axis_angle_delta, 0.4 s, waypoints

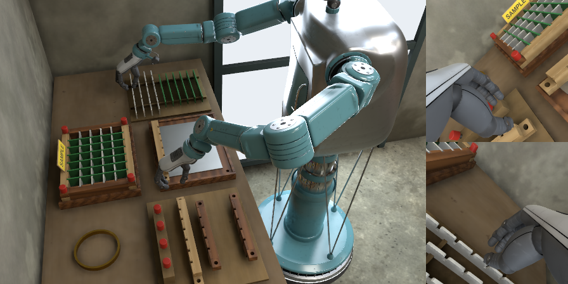R 696 -302 71, 0 0 -100, 99 13 0, 12, tips 15 33 124, 21 60 125, 4 60 125. L 540 245 111, 1 -1 -100, -99 -12 0, 33, tips 15 -23 124, 21 -70 125, 4 -71 125. Base. Camera 507 1091 1065, -7 -72 -69, -100 10 0

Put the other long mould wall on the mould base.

right position: 0.0 0.0 0.0; gripper: 1.2; thumb: 0.0 -0.1 0.0; index: 0.0 0.0 0.0; middle: 0.0 0.0 0.0
left position: -2.6 12.0 -1.1; rotation: 0.55 0.34 0.77 1.0; gripper: 3.3; thumb: 0.0 0.0 0.0; index: 0.0 0.1 0.0; middle: 0.0 0.0 -0.1
base: 0.0 0.0 0.0
